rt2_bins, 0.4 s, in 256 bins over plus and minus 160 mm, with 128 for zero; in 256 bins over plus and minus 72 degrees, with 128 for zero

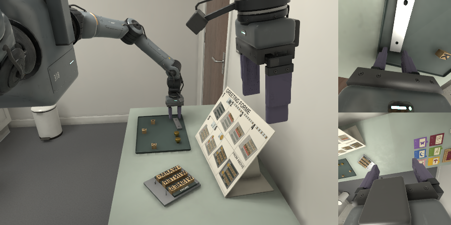R 512 -358 532, 15 -1 -99, -1 -100 1, 94. L 440 564 25, 0 0 -100, -99 -13 0, 40. Base. Camera 348 -714 697, 4 89 -45, 100 -6 -2

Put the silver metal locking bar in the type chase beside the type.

0 128 128 128 128 128 128 0 128 128 124 128 127 128 255 128 128 128
